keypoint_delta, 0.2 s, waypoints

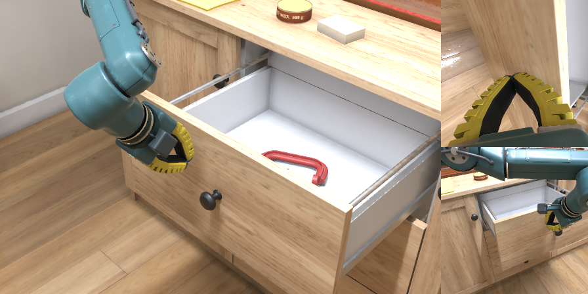R -64 585 774, 44 78 45, 55 -62 55, 0. Camera 734, 0 59 81, 100 0 0

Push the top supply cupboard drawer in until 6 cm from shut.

R500502499505496503504496503
